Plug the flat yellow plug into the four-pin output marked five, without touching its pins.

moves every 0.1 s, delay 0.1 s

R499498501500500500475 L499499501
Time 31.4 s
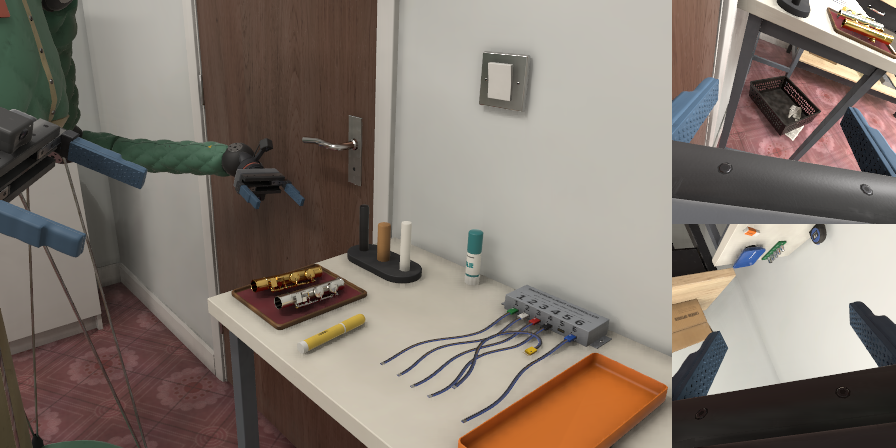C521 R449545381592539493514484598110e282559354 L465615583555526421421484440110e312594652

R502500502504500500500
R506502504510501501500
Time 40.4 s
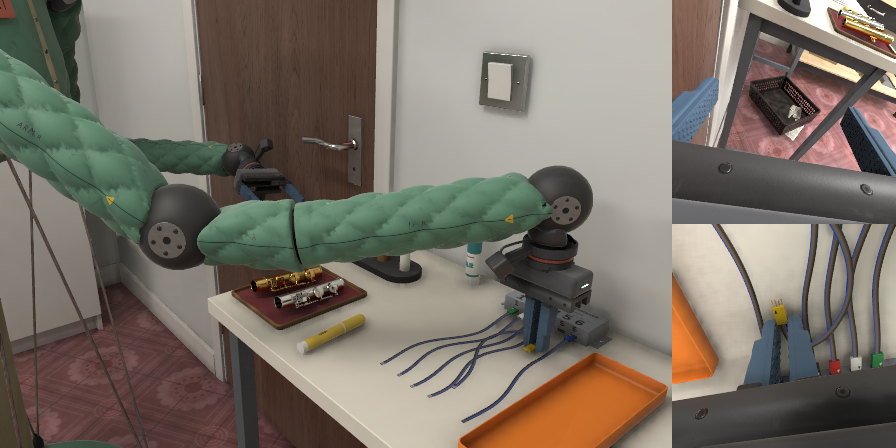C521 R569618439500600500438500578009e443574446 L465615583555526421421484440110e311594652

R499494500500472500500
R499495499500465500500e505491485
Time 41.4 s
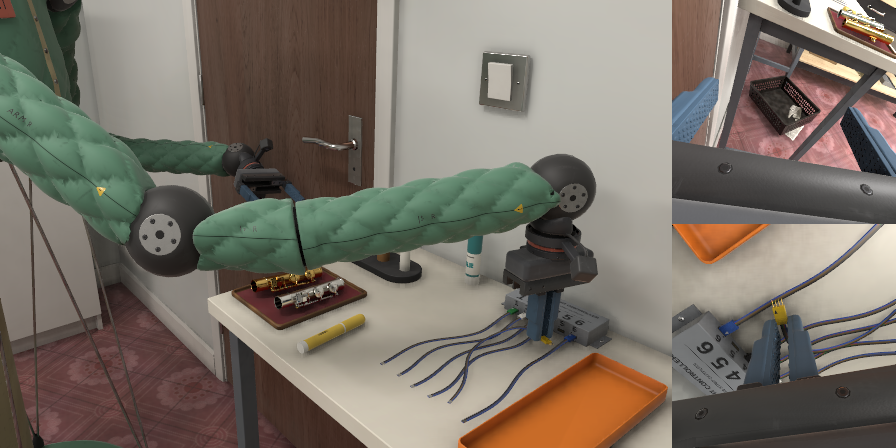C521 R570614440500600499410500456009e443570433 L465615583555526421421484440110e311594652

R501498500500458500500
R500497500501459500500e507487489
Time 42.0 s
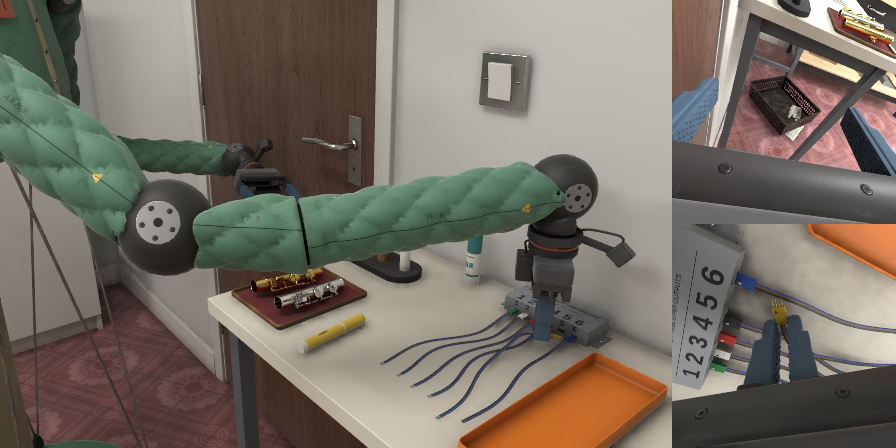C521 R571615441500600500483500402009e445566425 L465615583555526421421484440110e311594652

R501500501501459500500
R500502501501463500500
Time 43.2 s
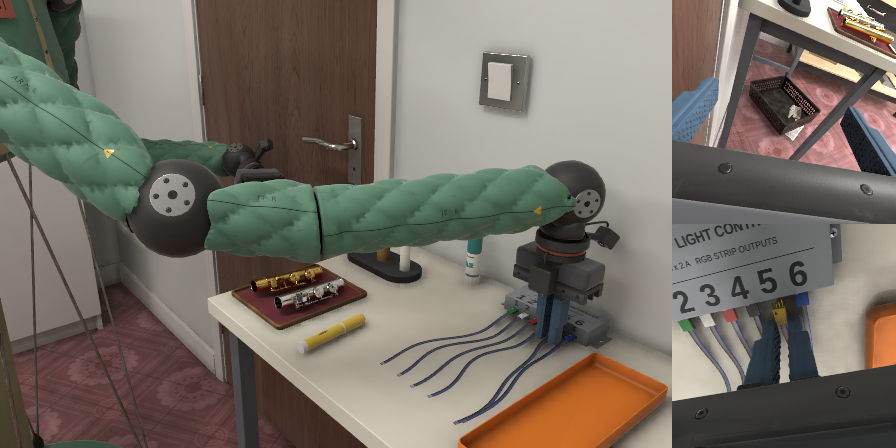C521 R574618444500600500562500421009e449559424 L465615583555526421421484440110e311594652

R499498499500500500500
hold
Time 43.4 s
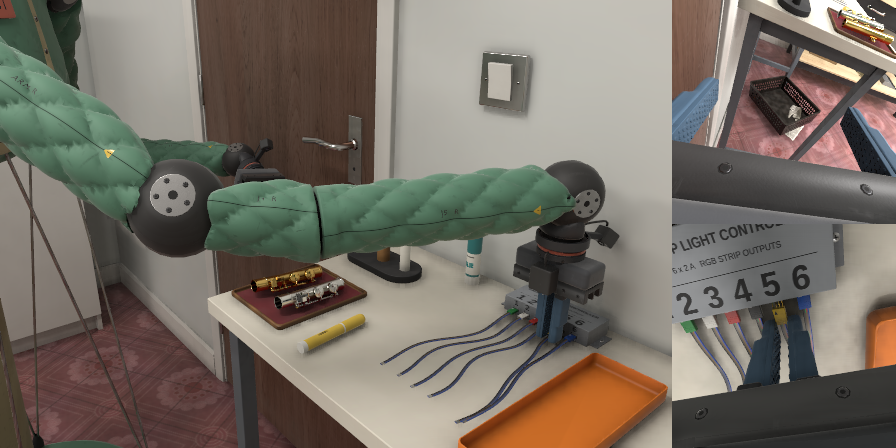C521 R575617444500600500563500422009e449559424 L465615583555526421421484440110e311594652

hold
hold
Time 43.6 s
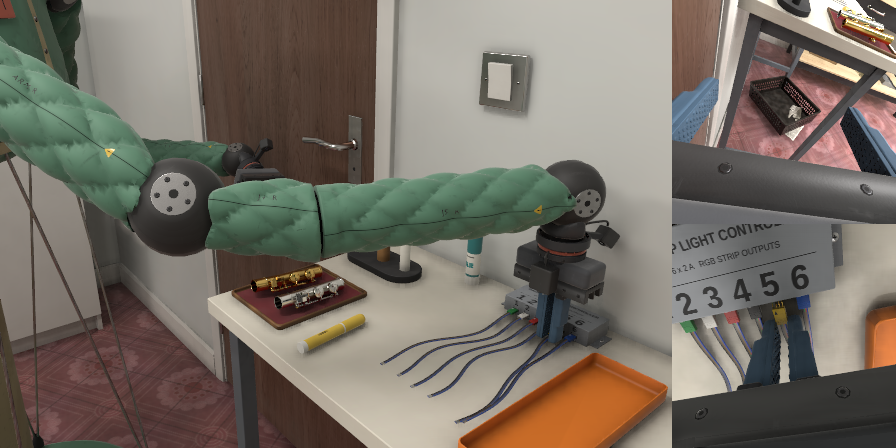C521 R575617444500600500562500422009e449559425 L465615583555526421421484440110e311594652

R498499499
R496499498
R495500496
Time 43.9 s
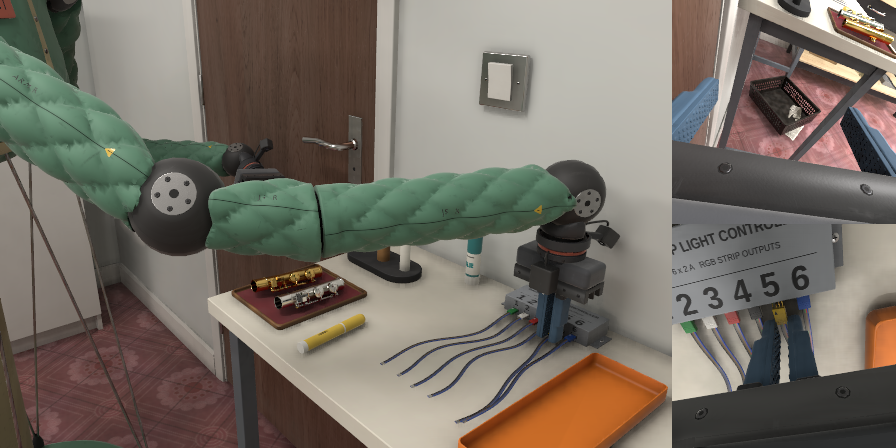C521 R575618444500600500562500422009e449559425 L465615583555526421421484440110e311594652

R495501496
hold
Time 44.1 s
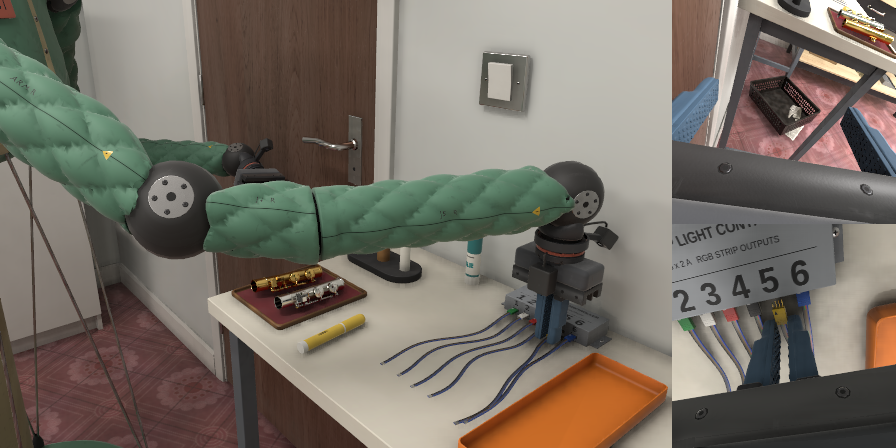C521 R574618444500600500562500422009e448560424 L465615583555526421421484440110e311594652

R498501499500501500500
hold
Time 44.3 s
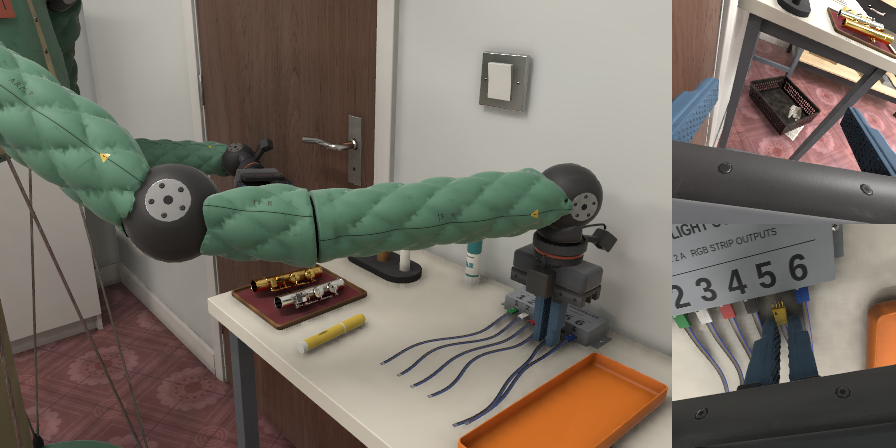C521 R573618443500600500562500422009e448560423 L465615583555526421421484440110e311594652

hold
hold
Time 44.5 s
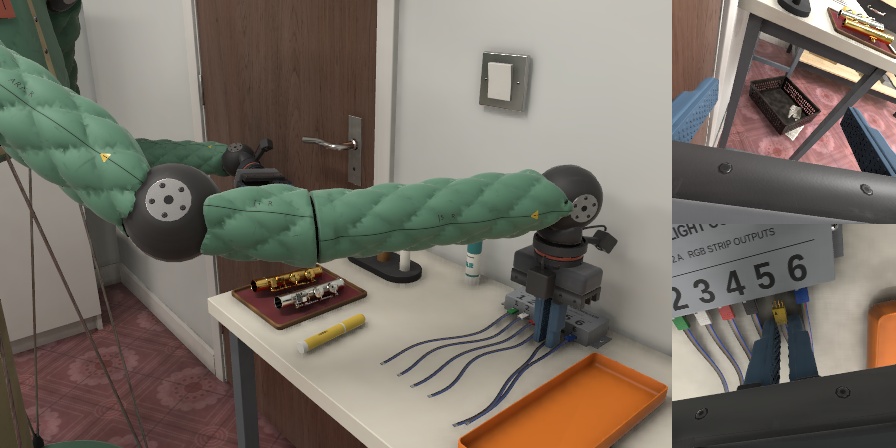C521 R573619443500600500562500421009e448560423 L465615583555526421421484440110e311594652

R498499499500500500510
R498499499500500500503
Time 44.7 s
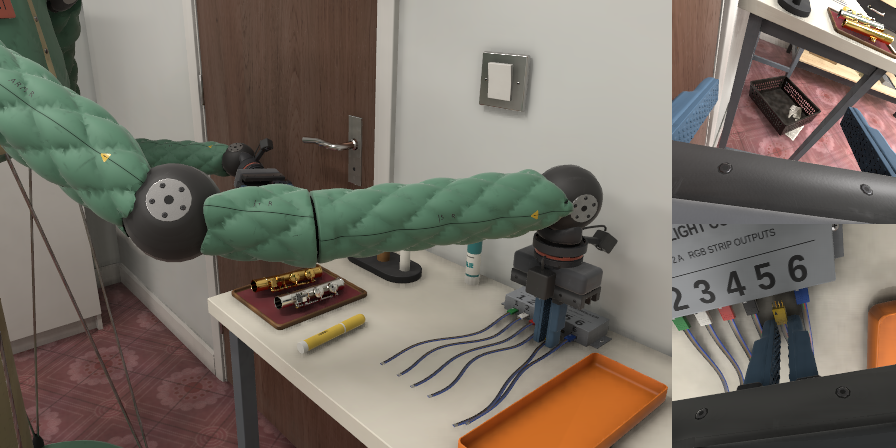C521 R573619443500600500562500421009e448560423 L465615583555526421421484440110e311594652

hold
R499499500
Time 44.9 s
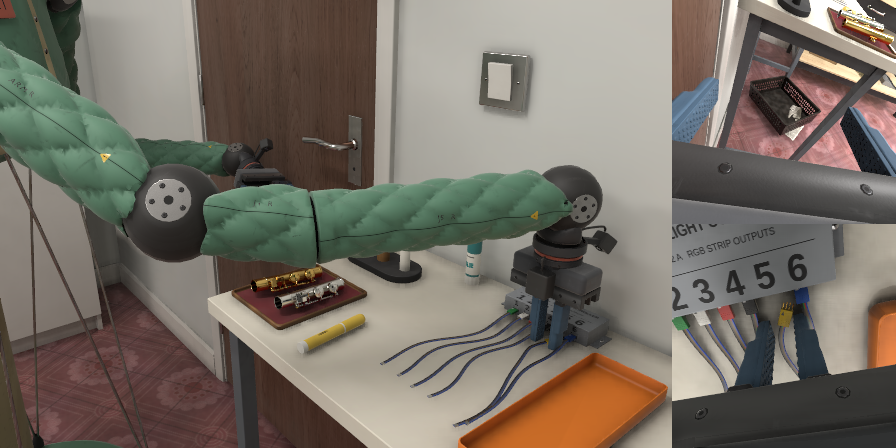C521 R573619443500600500562500421019e448560423 L465615583555526421421484440110e311594652

hold
R500499500
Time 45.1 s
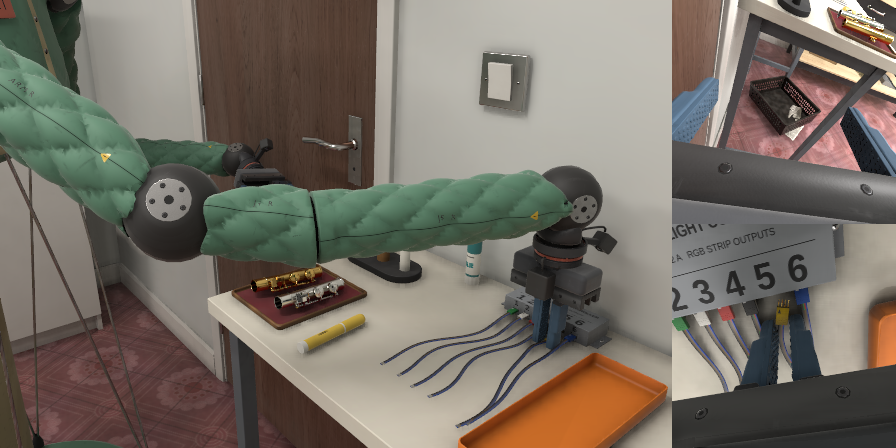C521 R573619443500600500562500421012e448560424 L465615583555526421421484440110e311594652

hold
R500498500
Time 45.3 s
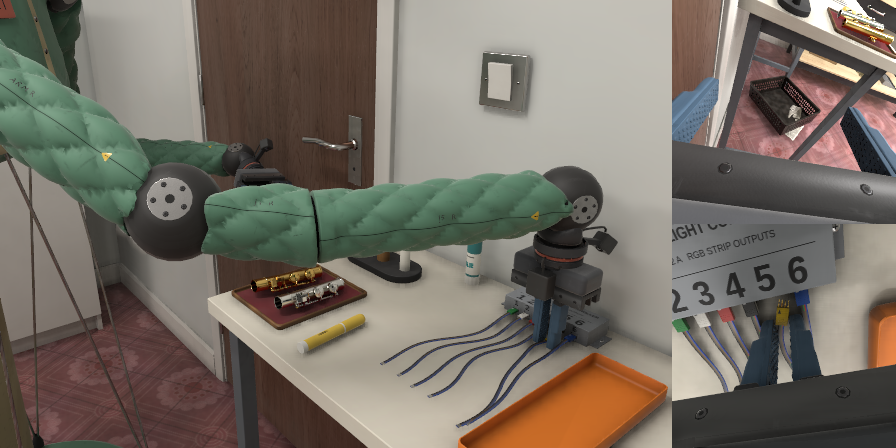C521 R573619443500600500562500421012e448560424 L465615583555526421421484440110e311594652

R499498500
hold
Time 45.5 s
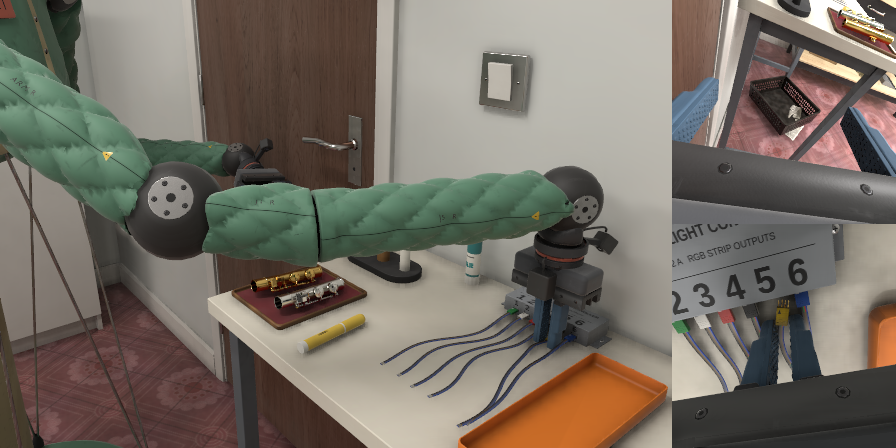C521 R574619443500600500562500421012e448560424 L465615583555526421421484440110e311594652

hold
hold
R498498500501506500500
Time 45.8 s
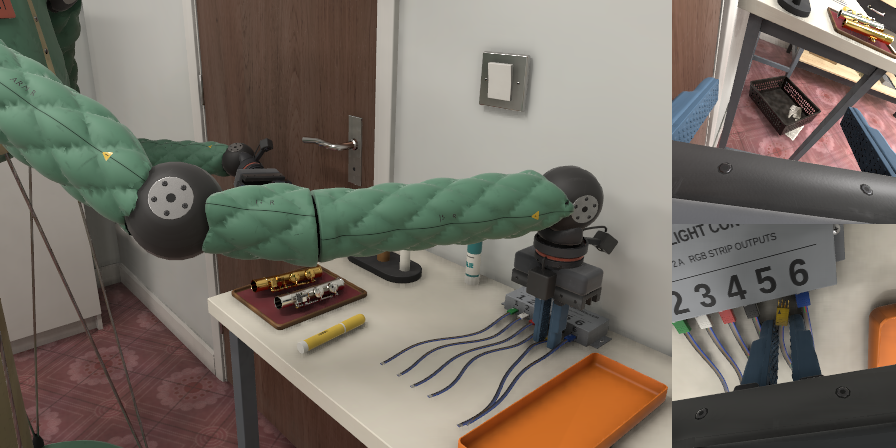C521 R574619443500600500562500421012e448560424 L465615583555526421421484440110e311594652

R498498500501513500500
R498499500500517500500
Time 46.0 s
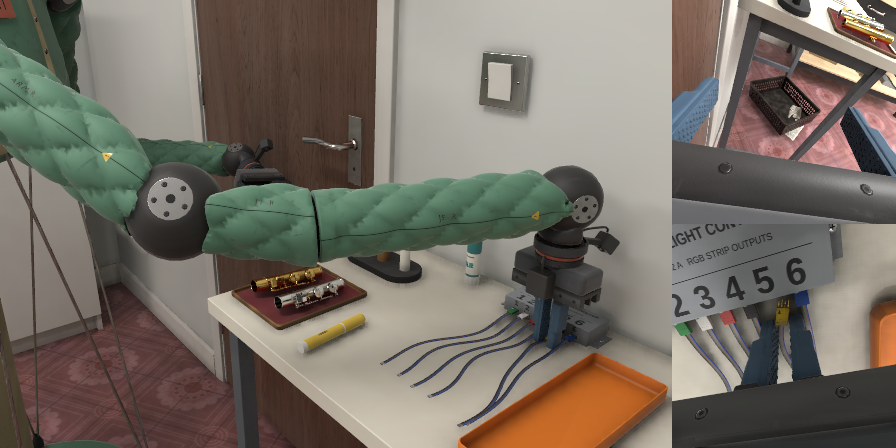C521 R574619443500600500557501418012e448560424 L465615583555526421421484440110e311594652

R498499501500517500500
R498499501500515500500
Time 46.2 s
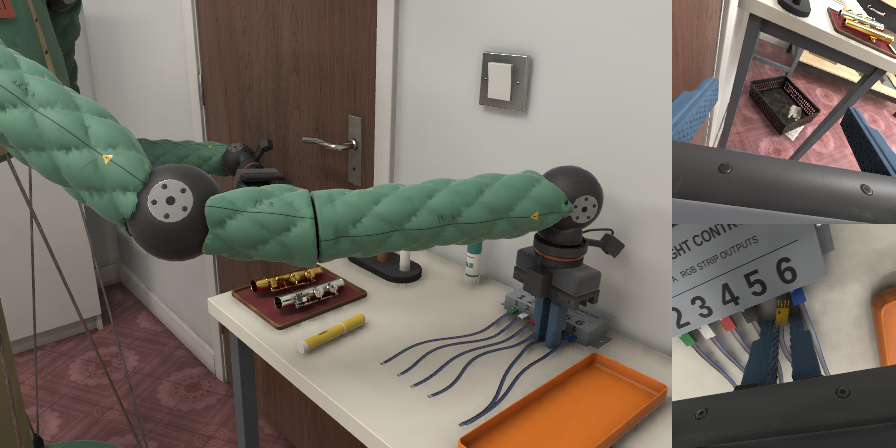C521 R574619444500600500546500411012e448561425 L465615583555526421421484440110e311594652

R499498500500511500500
R499498500500506500500
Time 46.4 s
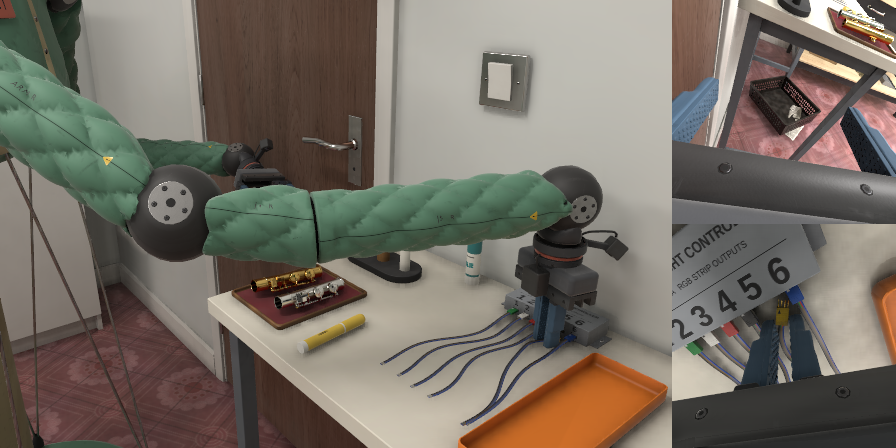C521 R574619444500600500536500407012e448561426 L465615583555526421421484440110e311594652

hold
R499499500
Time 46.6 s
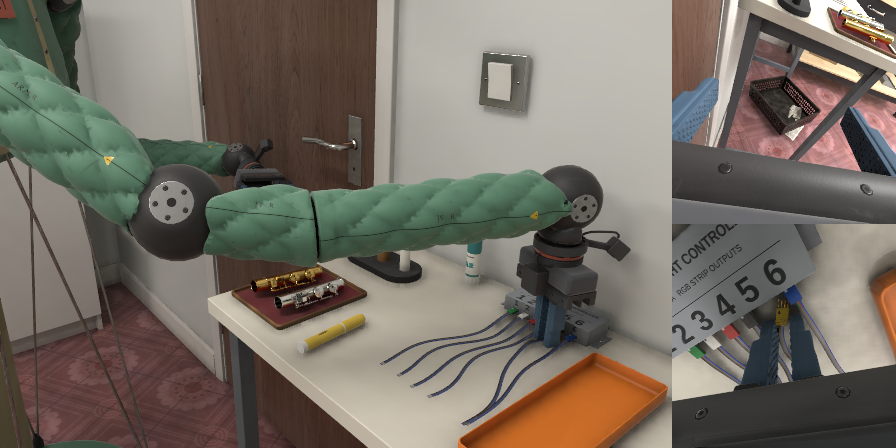C521 R574619444500600500533500406012e448561426 L465615583555526421421484440110e311594652

hold
R499498499
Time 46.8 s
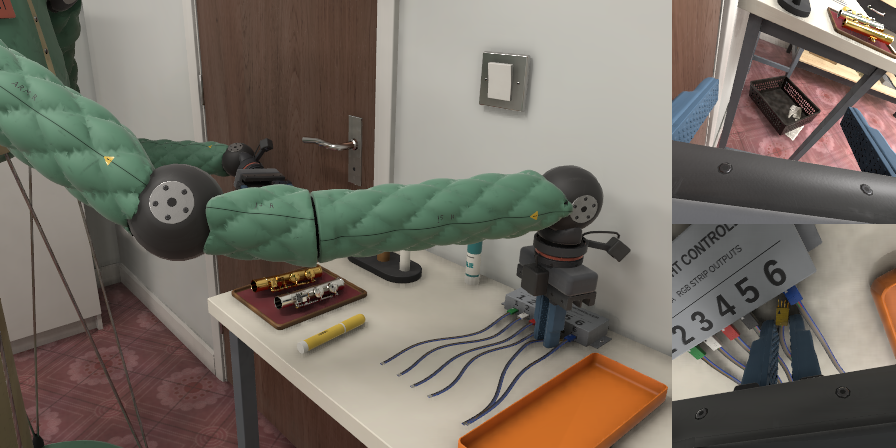C521 R574619444500600500533500406012e448561426 L465615583555526421421484440110e311594652

hold
R499498499500500499494
R499498500500500499494
R498499499500500500494
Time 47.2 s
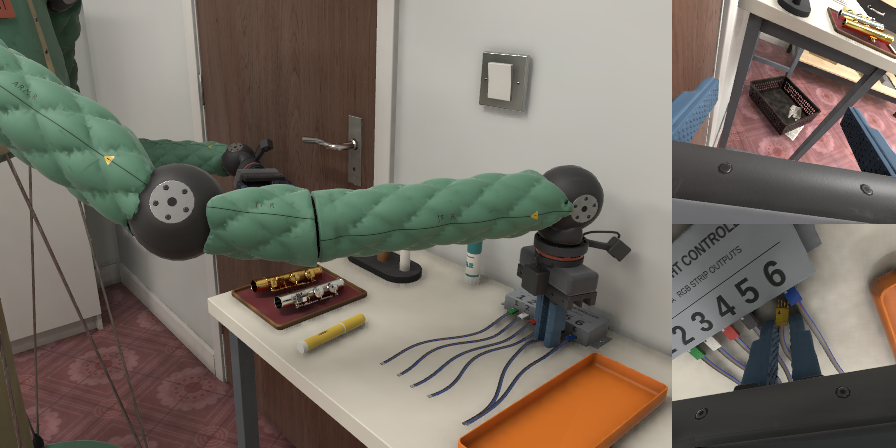C521 R574619444500600500533500406012e448561426 L465615583555526421421484440110e311594652

R498498499500500500495
R499498499500500500495
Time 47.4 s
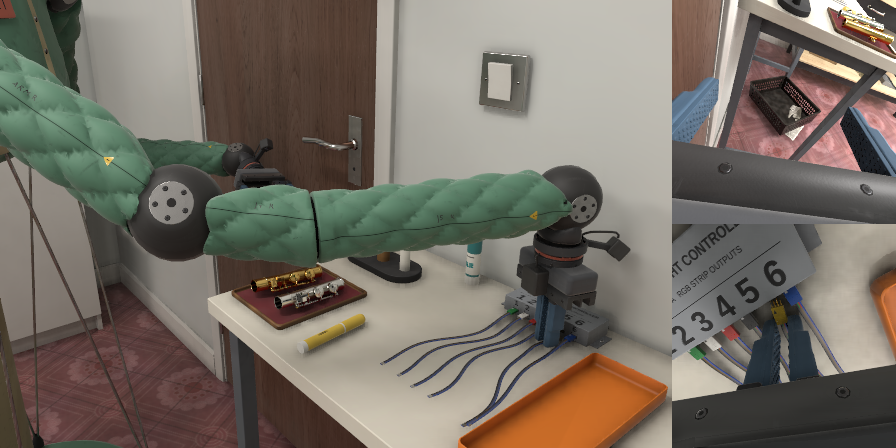C521 R574619444500600500533500406009e448562426 L465615583555526421421484440110e311594652

hold
hold
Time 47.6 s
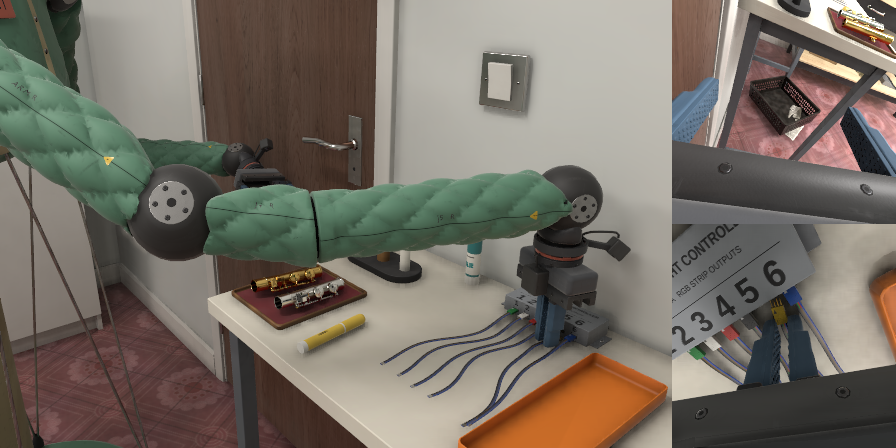C521 R574619444500600500533500406009e448561426 L465615583555526421421484440110e311594652

R498499500
hold
hold
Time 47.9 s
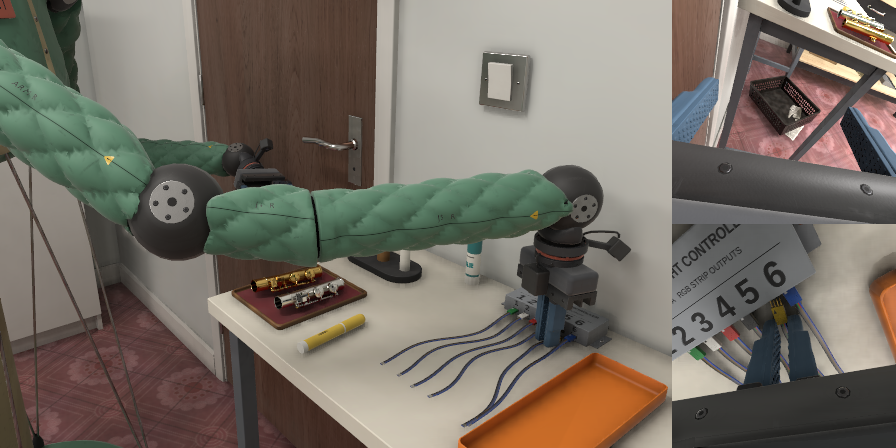C521 R574619444500600500533500406009e448561426 L465615583555526421421484440110e311594652

hold
R499498499500497500500
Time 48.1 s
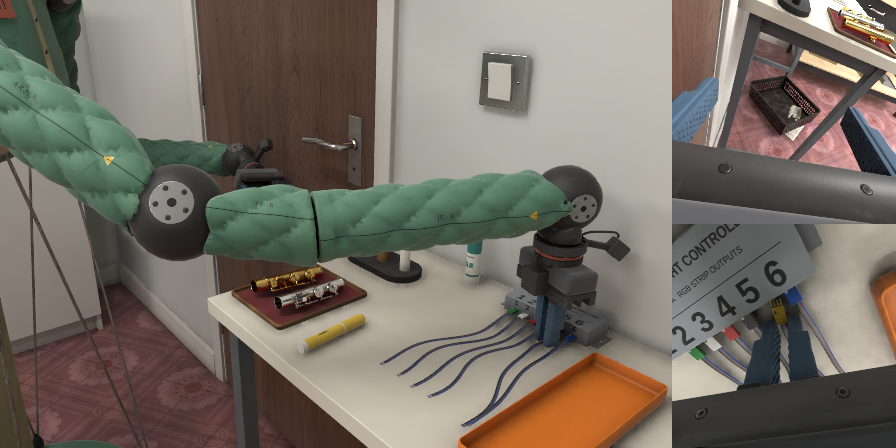C521 R574619444500600500533500406009e448561426 L465615583555526421421484440110e311594652

R499497499500493500500
R499496499501490500500
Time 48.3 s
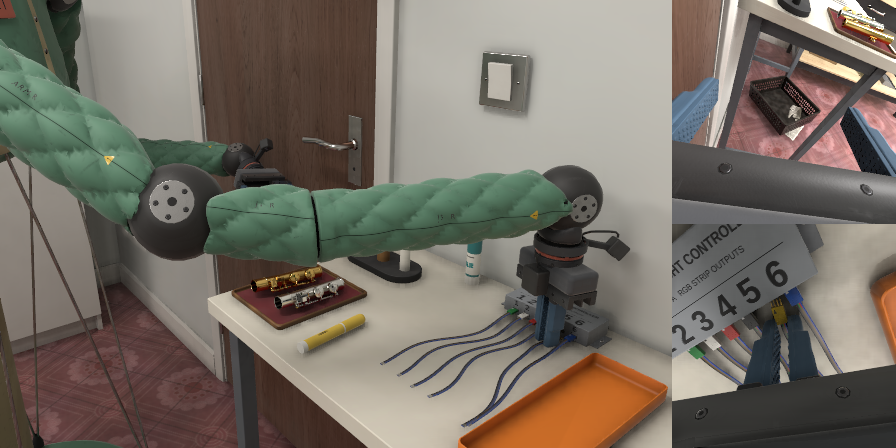C521 R574619444500600500536500407009e448561426 L465615583555526421421484440110e311594652

R500496499501487500500
R500496499500486499500
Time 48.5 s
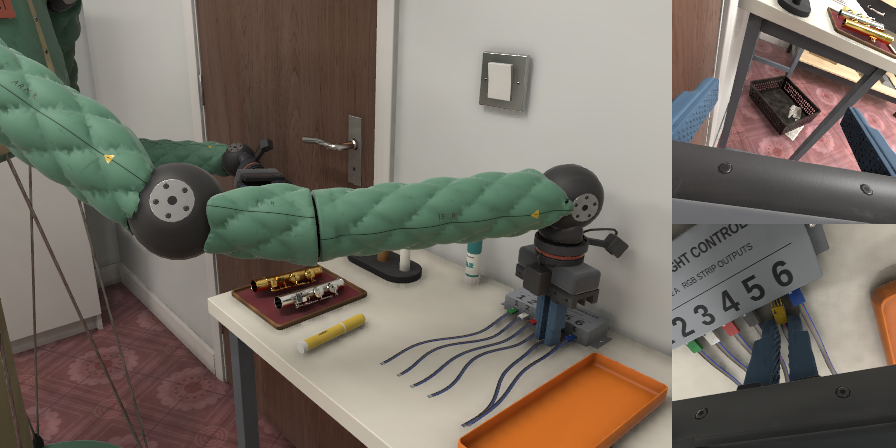C521 R574619444500600501544501410009e448561426 L465615583555526421421484440110e311594652

R500496499500486499500
R499496498500489500500
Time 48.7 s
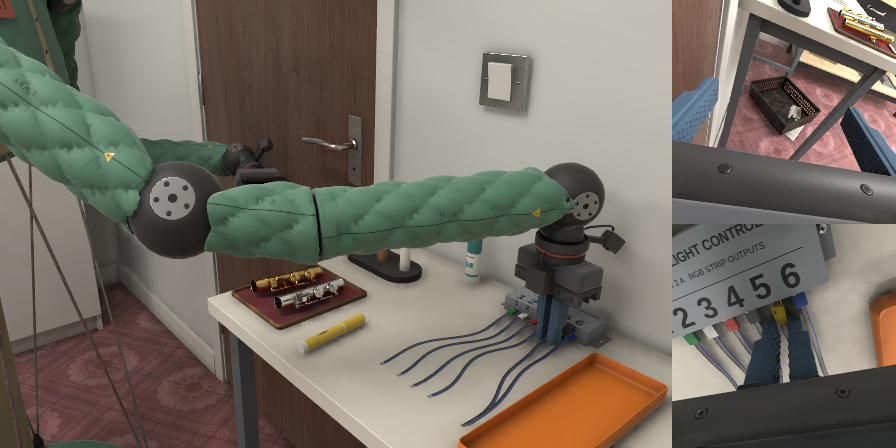C521 R574618444500600500553500415009e449560425 L465615583555526421421484440110e311594652

R499496498500494500500
R499498499
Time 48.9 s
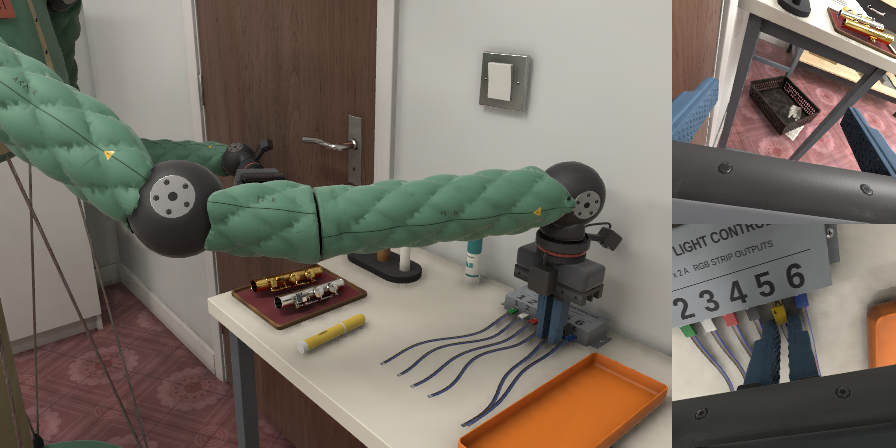C521 R575618444500600500559500419009e449560425 L465615583555526421421484440110e311594652

R499498500500499500500
R499498500
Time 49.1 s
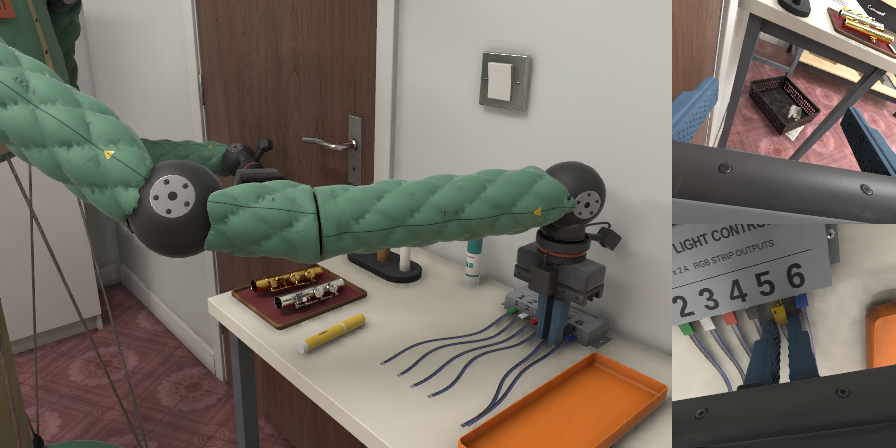C521 R575618444500600500560500420009e449560425 L465615583555526421421484440110e311594652

hold
hold
hold
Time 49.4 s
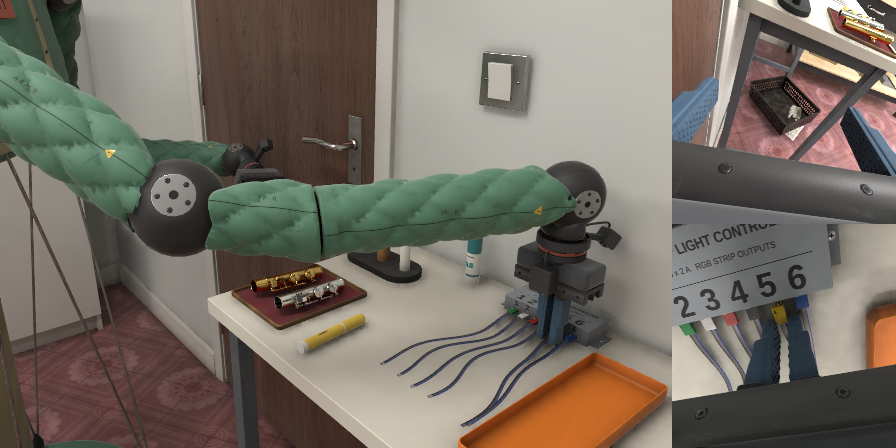C521 R575618444500600500560500420009e449559425 L465615583555526421421484440110e311594652

R500499500
R501499501
R501498501
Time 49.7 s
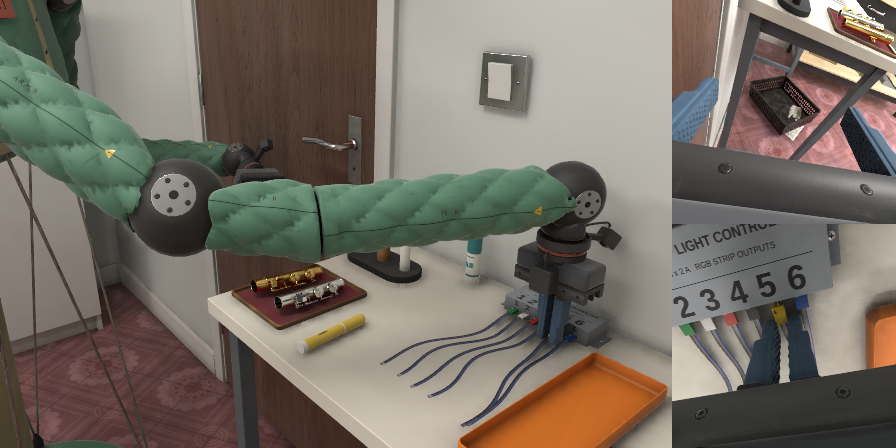C521 R575618444500600500560500420009e449559425 L465615583555526421421484440110e311594652

R500498501
R500498501501500499500
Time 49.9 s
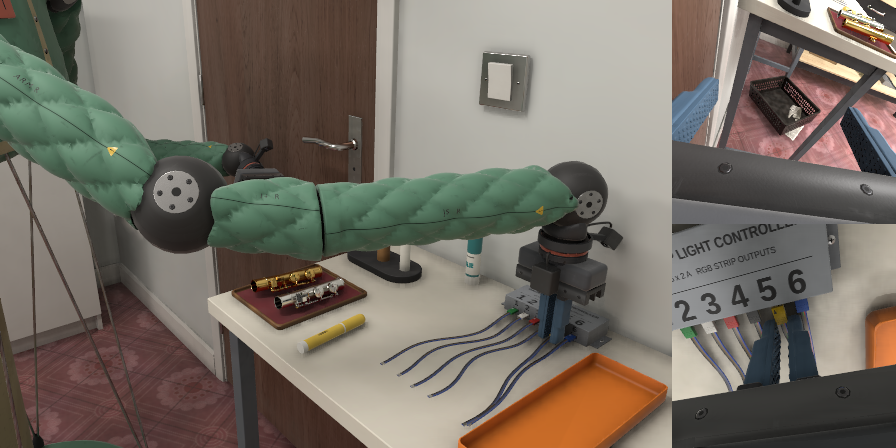C521 R575618444500600500560500420009e450559426 L465615583555526421421484440110e311594652

R499498501
hold
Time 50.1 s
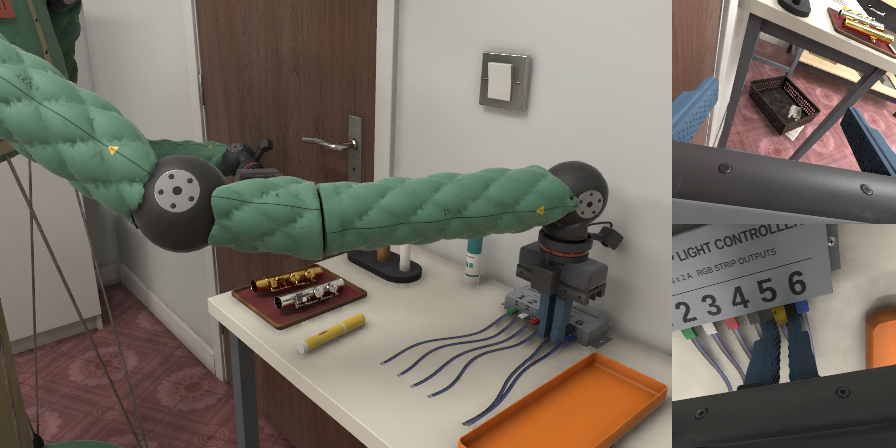C521 R576618444500600500560500420009e450559426 L465615583555526421421484440110e311594652

hold
R500498500
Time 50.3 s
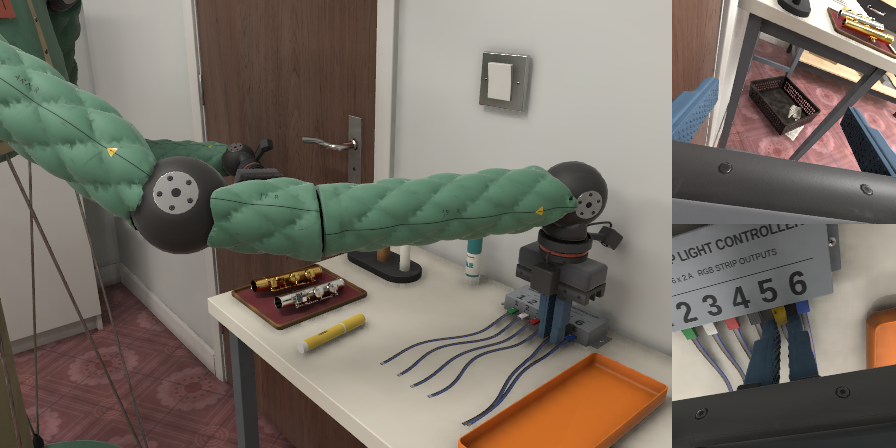C521 R575618444500600501560500420009e450559426 L465615583555526421421484440110e311594652

hold
hold
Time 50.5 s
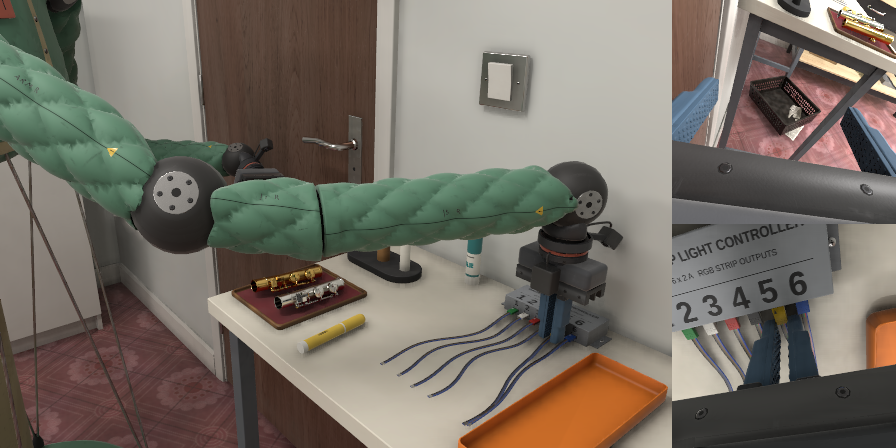C521 R576618445500600501560500420009e450559426 L465615583555526421421484440110e311594652

R500498500
R501498500
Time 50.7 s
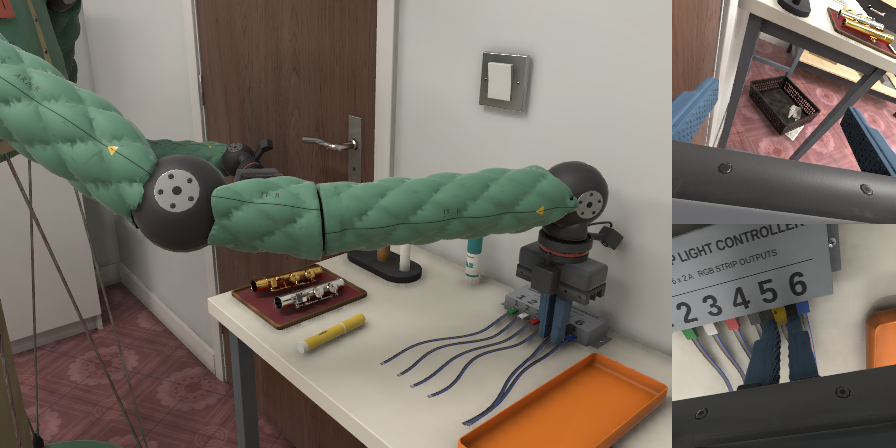C521 R576618445500600501560500420009e450558426 L465615583555526421421484440110e311594652

R501498501
hold
